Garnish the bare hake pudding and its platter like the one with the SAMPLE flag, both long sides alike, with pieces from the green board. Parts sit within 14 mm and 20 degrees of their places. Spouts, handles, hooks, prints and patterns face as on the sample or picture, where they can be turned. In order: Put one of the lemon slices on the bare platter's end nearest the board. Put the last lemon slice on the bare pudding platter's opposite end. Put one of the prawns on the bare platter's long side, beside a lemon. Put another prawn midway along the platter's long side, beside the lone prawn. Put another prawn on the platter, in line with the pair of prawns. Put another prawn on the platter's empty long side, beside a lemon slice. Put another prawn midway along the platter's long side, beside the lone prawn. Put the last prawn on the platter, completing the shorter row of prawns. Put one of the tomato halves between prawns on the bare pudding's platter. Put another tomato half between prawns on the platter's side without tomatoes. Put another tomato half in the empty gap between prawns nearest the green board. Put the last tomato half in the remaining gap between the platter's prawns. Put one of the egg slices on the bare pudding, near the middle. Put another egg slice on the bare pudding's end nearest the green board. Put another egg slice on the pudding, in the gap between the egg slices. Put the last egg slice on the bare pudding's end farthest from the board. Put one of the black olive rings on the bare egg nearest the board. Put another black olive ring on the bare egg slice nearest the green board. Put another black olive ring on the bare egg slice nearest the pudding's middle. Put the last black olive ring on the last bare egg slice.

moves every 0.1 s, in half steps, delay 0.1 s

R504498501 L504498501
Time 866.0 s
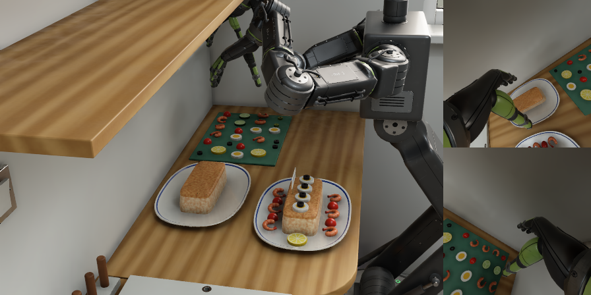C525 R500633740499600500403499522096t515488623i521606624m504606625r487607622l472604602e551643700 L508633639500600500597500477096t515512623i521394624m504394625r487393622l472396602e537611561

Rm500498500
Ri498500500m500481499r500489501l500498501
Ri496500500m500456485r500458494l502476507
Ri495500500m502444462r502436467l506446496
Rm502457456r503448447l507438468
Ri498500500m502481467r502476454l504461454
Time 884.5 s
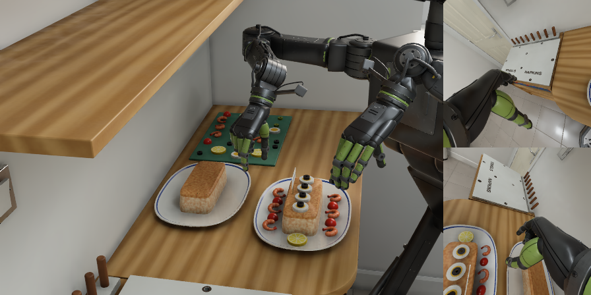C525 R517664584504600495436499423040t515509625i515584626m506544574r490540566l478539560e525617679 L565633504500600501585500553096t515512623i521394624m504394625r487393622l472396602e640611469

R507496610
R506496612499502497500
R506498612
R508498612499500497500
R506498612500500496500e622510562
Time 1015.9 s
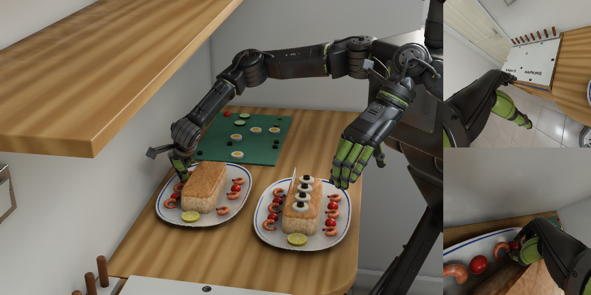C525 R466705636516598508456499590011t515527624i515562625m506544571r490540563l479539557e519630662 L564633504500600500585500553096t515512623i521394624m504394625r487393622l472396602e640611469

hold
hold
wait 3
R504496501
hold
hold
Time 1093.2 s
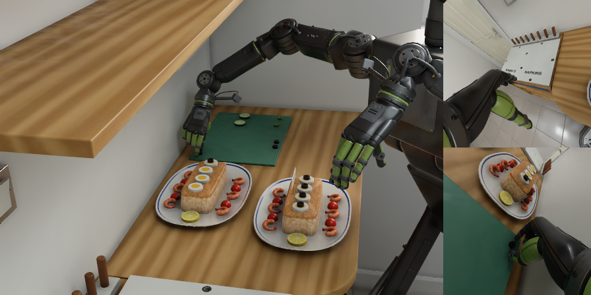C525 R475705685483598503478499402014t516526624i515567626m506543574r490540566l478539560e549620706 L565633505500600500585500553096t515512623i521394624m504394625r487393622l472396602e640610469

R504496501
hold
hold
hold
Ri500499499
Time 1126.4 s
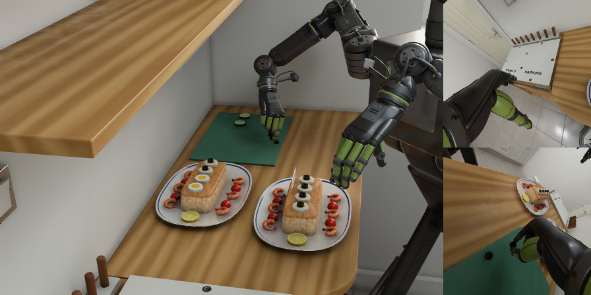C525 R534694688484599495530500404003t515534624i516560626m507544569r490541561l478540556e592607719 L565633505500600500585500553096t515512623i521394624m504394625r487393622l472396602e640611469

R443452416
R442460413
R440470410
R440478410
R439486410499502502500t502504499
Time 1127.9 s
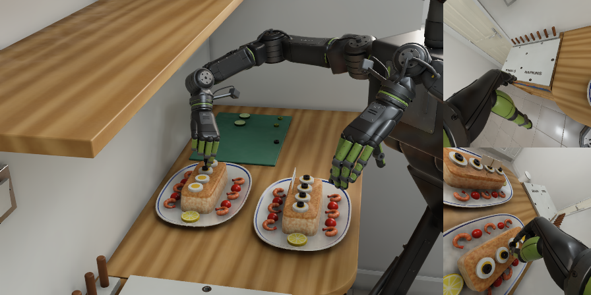C525 R484683619484599495529499404003t516533624i516560626m507544569r490541561l478540556e536626694 L564633505500600500585500553096t515512623i521394624m504394625r487393622l472396602e640611469

R489502483
hold
hold
hold
hold
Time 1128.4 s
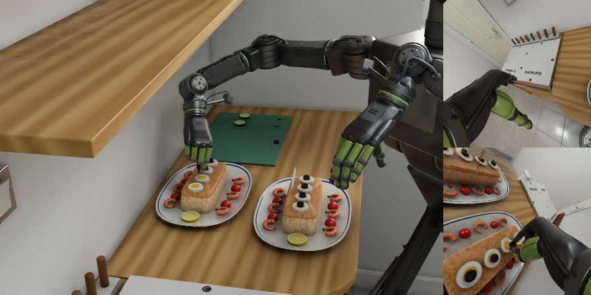C525 R481684615484598494529499404003t516533624i516560626m507544569r490541561l478540556e533627690 L565633505500600500585500553096t515512623i521394624m504394625r487393622l472396602e640611469

hold
R504498501
Rt499504499
hold
hold
R503500499
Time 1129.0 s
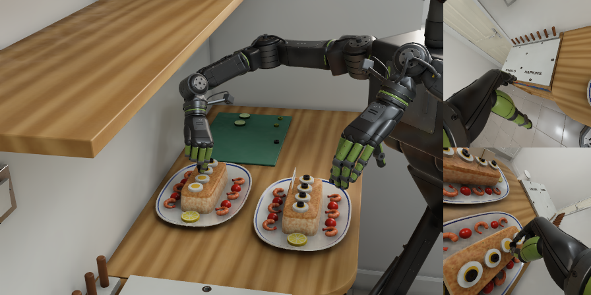C525 R481684615484598494529499404003t515533624i516560626m507544569r490541561l478540556e533627690 L565633505500600500585500553096t515512623i521394624m504394625r487393622l472396602e640611469

R501504498500502500500
R500508500
R500508500
R503508499
R503508499
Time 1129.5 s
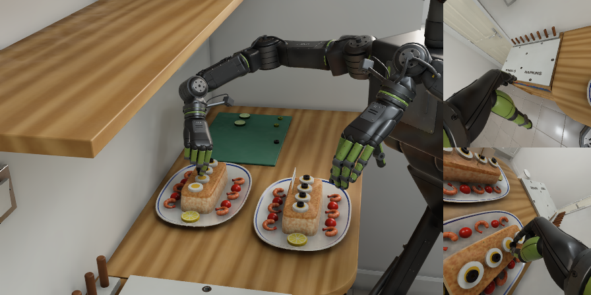C525 R480686615484599495528499404003t515533624i516560626m507544569r490541561l478540556e533628689 L564633505500600500585500553096t515512623i521394624m504394625r487393622l472396602e640611469

R503510499
R503510499
R504508501
R504508501
R502498501t502504499
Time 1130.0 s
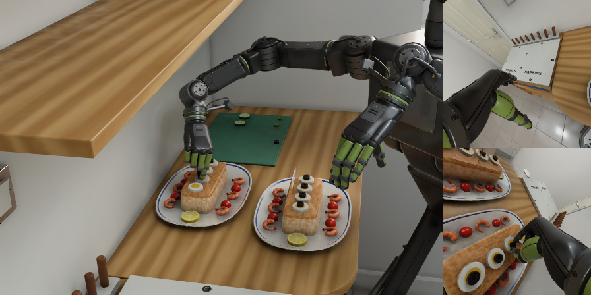C525 R480688615483598494528499404003t515533624i516560626m507544569r490541561l478540556e532629689 L565633505500600500585500553096t515512623i521394624m504394625r487393622l472396602e640611469

R502496501
hold
hold
hold
hold
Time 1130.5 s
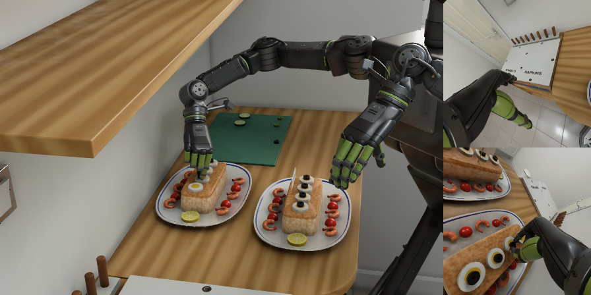C525 R480688615484599495528499404004t516533625i516560626m507544569r490541561l478540556e532629689 L564633505500600500585500553096t515512623i521394624m504394625r487393622l472396602e640611469

Rt500502499i500498499
Rt500501500i500499500
Rt500498500i500502500
Rt500496500i500504500
Rt500491500i500510500m500500501r500500501l500500501
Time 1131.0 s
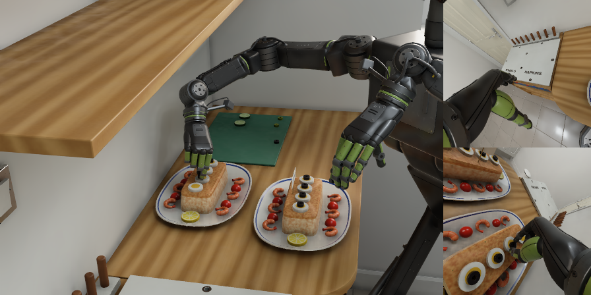C525 R480688615484598495528499404006t516532625i516561626m507544569r490541561l478540556e532629689 L564633505500600500585500553096t515512623i521394624m504394625r487393622l472396602e640611469

Ri499509500m500500502r500500502l500500502
Rt499495500i499505500l501499503
Rm500500502r500500502
Rm500500502r500500502
Rm500500502l500500501
R504490501m500500502
R507474505r500499501
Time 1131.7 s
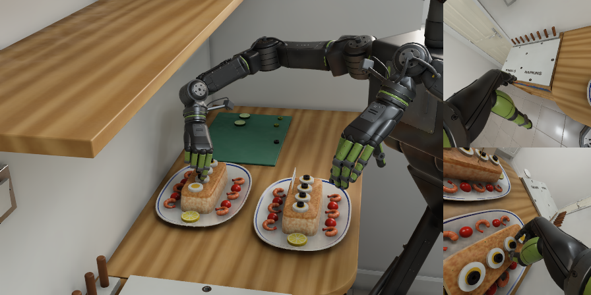C525 R480688615484598495528499404018t515524625i515570626m507544572r490541565l479539559e532629689 L564633505500600500585500553096t515512623i521394624m504394625r487393622l472396602e640611469

R514466518500498500500
R529472541501496498500
R544482564501492496500
R552490580501490496500
R557494586501490496500
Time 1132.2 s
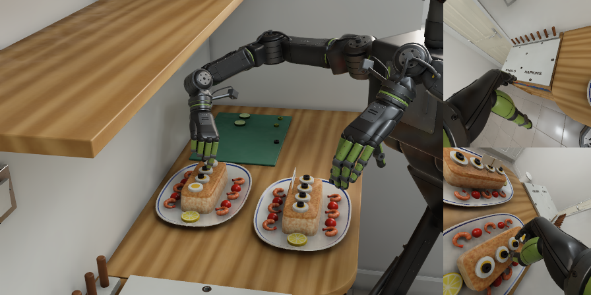C525 R486683623485599495531500405018t515524625i515570626m507544574r490540566l478539559e538625696 L564633505500600500585500553096t515512623i521394624m504394625r487393622l472396602e640611469

R557496586502490494500
R557498584502490494500
R557498584502490494500
R557498584502490494500
R558496587502490494500e556470528
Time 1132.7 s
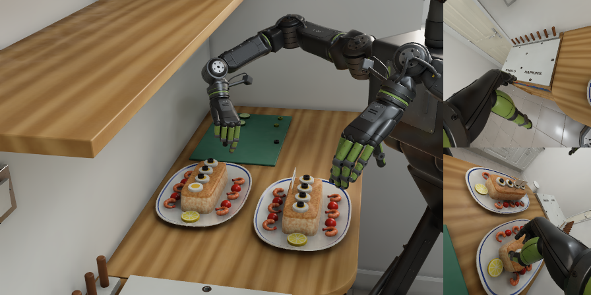C525 R501682646489599495540500408018t515524625i515570626m507544574r490540566l478539559e554616708 L564633505500600500585500553096t515512623i521394624m504394625r487393622l472396602e640611469

R558496587502490494500e560476528
R557496586502490494500e556474522
R557496584504490495500e552470516
R557498584504490495500e553474514
R557500584501490496500
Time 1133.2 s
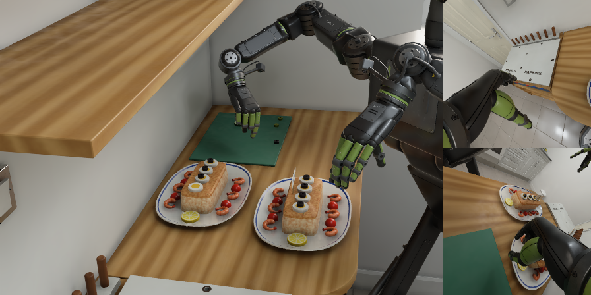C525 R517682670494600496548500412018t515524625i515570626m507544574r490540566l478539559e569608715 L565633505500600500585500553096t515512623i521394624m504394625r487393622l472396602e640611469

R557506584502492494500
R554520581504490495500
R550538575504490495500
R543552566504490495500
R535556552503492497500
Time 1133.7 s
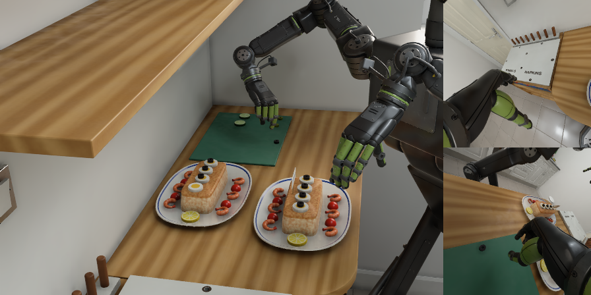C525 R532687692498600498556499417018t515524625i515570626m507544574r490540566l478539559e580603717 L565633505500600500585500553096t515512623i521394624m504394625r487393622l472396602e640611469

R526552538503494497500
R518538524503494499500
R513524516503496499500
hold
hold
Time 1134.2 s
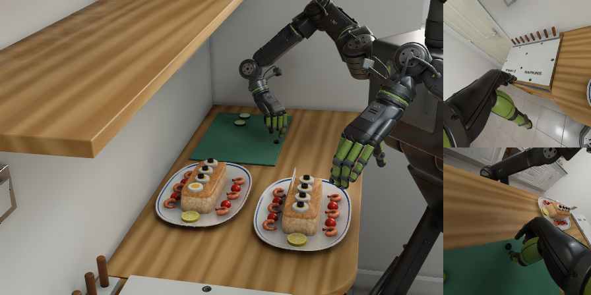C525 R538700702500600499560499420018t515524625i515570626m507544574r490540566l478539559e577606717 L565633505500600500585500553096t515512623i521394624m504394625r487393622l472396602e640611469

hold
hold
hold
R499498497
hold
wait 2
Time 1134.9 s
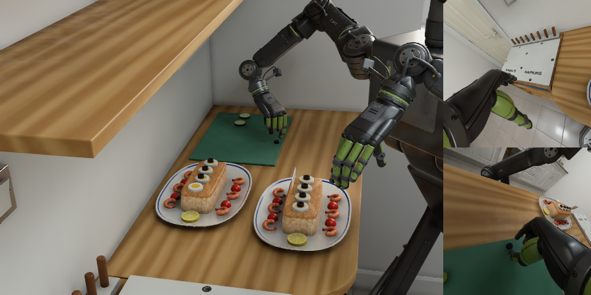C525 R538700702500600500560500420018t515524625i515570626m507544574r490540566l478539559e577606717 L565633505500600500585500553096t515512623i521394624m504394625r487393622l472396602e640611469

R503500499
R503504499
R500508500
R500510500
R501508498
R501508498
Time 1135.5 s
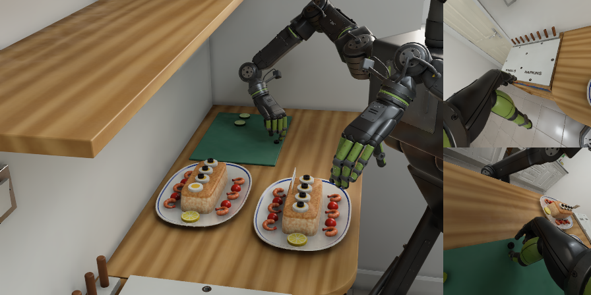C525 R538702702501600500560500420018t515524625i515570626m507544574r490540566l478539559e576607716 L565633505500600500585500553096t515512623i521394624m504394625r487393622l472396602e640611469

R503508499
R503510499
R501510498
R500508500
R502508501
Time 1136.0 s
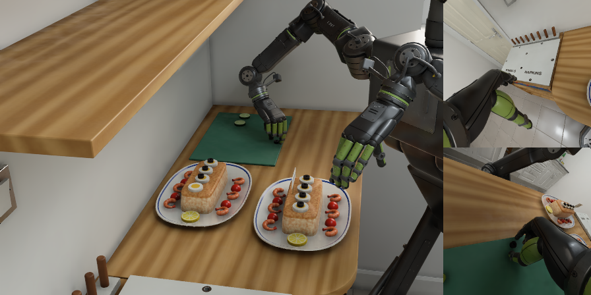C525 R538705702500600500560500420018t515524625i515570626m507544574r490540566l478539559e574608716 L565633505500600500585500553096t515512623i521394624m504394625r487393622l472396602e640611469

R503508499
R501498498t500501500
hold
hold
hold
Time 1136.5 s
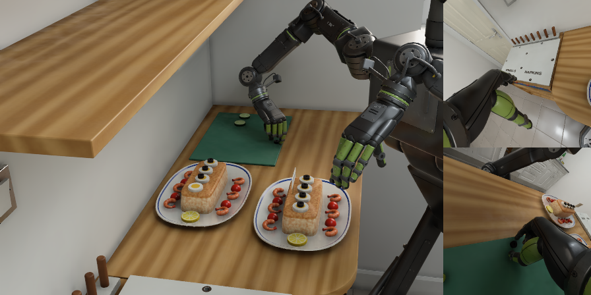C525 R538706702501600500560500420017t515524625i515569626m507544574r490540566l478539559e574608716 L565633505500600500585500553096t515512623i521394624m504394625r487393622l472396602e640611469

R503498499
hold
Rt500505500i500493500
hold
R502500501t500505500i500493500
R502500501t500505500i501492500
Rt500504500i501492500
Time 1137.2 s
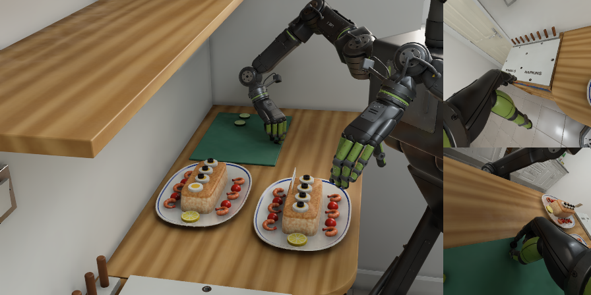C525 R538706702501600500560499420010t515529625i515564626m507544574r490540566l478539559e574608716 L565633505500600500585500553096t515512623i521394624m504394625r487393622l472396602e640611469

Rt500505500i501491499
Rt500502499i501494498
Rt500504499i501493498m500500499r500500499l501500499
Ri501494498m500500497r500500497l501500498
Rt500505499i501495499l501500497
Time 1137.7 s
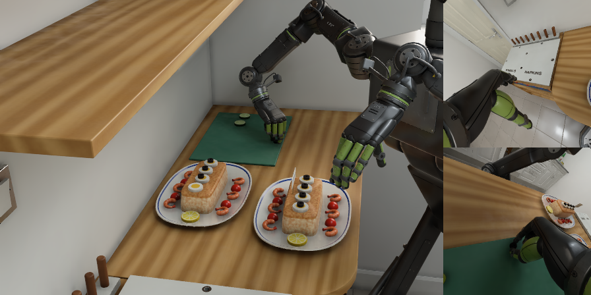C525 R539706702501600500560499420005t515531625i516559626m507544574r490540566l478539559e574608716 L565633505500600500585500553096t515512623i521394624m504394625r487393622l472396602e640611469

Rm500500497
Rr500501498l500501498
hold
hold
R503498499
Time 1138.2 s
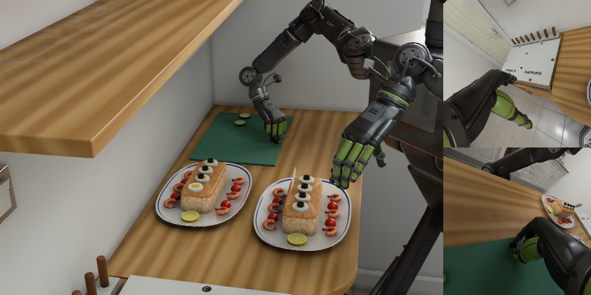C525 R538706702500600500560499420005t515531625i516559626m507544570r490541562l479540556e574608716 L565633505500600500585500553096t515512623i521394624m504394625r487393622l472396602e640611469

hold
R500496500
R501492498
R501486498
R500476496
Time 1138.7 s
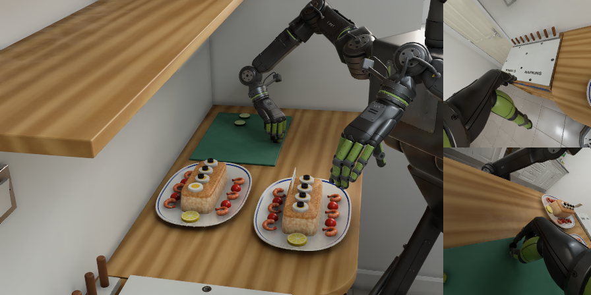C525 R538705702500600500560500420005t515531625i516558626m507544570r490541562l479540556e574608716 L565633505500600500585500553096t515512623i521394624m504394625r487393622l472396602e640611469

R494460487
R486446471500502500500
R472444446500504500500
R458448426500504500500
R452452415500504500500
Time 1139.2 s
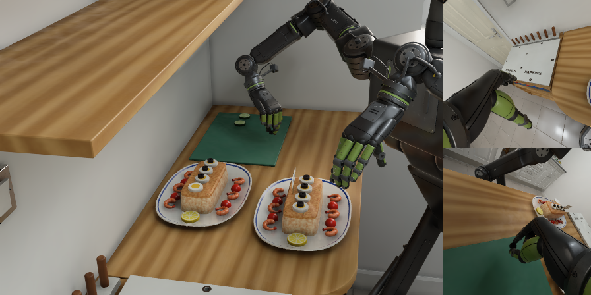C525 R534693694500600500559500419005t515531625i516558626m507544570r490541562l479540556e577605716 L565633505500600500585500553096t515512623i521394624m504394625r487393622l472396602e640611469

R450456412500506500500t501505499i500496499m500500499
R450462412500506500500
R449470411499504502500
R449476410499504502500
R447482409499506502500
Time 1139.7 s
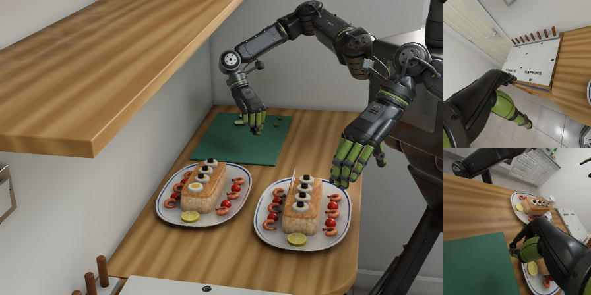C525 R519683671500600500556500417005t516531625i516559626m507544569r490541562l479540556e568608714 L565633505500600500585500553096t515512623i521394624m504394625r487393622l472396602e640611469

R448486407498506499500
R448490407498506499500
R447494409499504502500
R448496407499504502500
R450496408499506502500
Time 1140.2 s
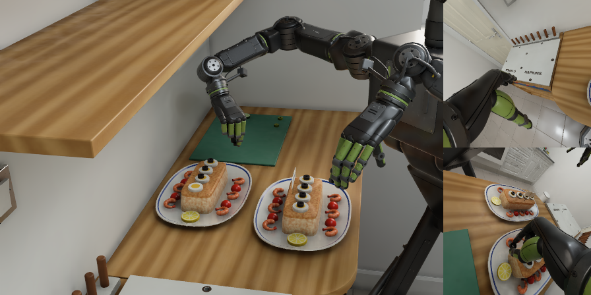C525 R504681646500600500552499414005t516531625i516559626m507544569r490541562l479540556e550618706 L564633505500600500585500553096t515512623i521394624m504394625r487393622l472396602e640611469

R449496410
R449498410501504503500
R448498407501506503500e441526430
R450502408499506502500e443518424
R450504412499504502500
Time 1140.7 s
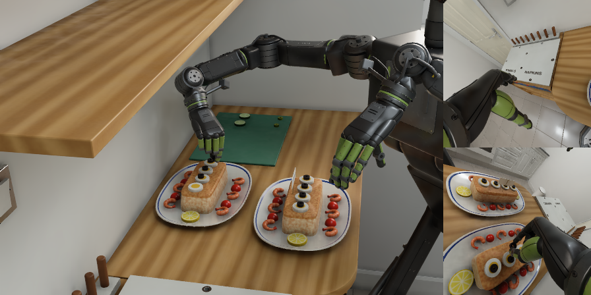C525 R489681621500600500547500412005t516531625i516559626m507544569r490541562l479540556e533627690 L564633505500600500585500553096t515512623i521394624m504394625r487393622l472396602e640611469

R456508421499504502500
R463510434499504502500
R474506451
R484504468
R495502485
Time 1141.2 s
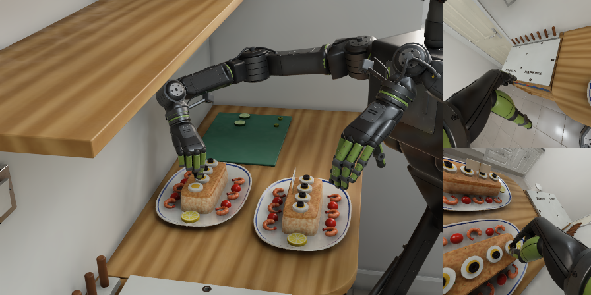C525 R478683603500600500545500411005t516531625i516559626m507544569r490541562l479540556e522632671 L564633504500600500585500553096t515512623i521394624m504394625r487393622l472396602e640611469

hold
hold
R502496501500502500500
R502496501
hold
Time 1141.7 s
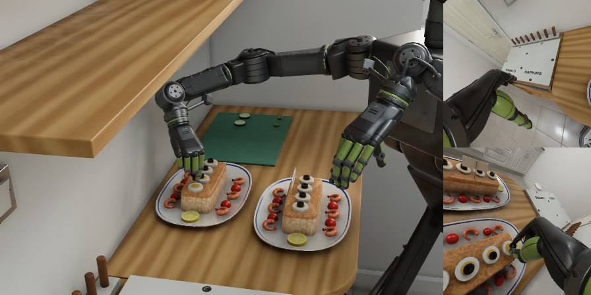C525 R477683602500600499544500410005t516531625i516559626m507544569r490541562l479540556e521632669 L565633505500600500585500553096t515512623i521394624m504394625r487393622l472396602e640611469

hold
hold
R504498501
hold
R504498501
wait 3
R500500500
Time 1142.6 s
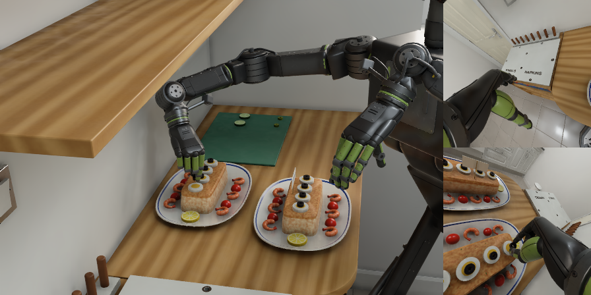C525 R478683603500600499544500410005t516531625i516559626m507544569r490541562l479540556e522632670 L565633505500600500585500553096t515512623i521394624m504394625r487393622l472396602e640611469

R501504498
R501508496
R501510496
R501508498
R500508500
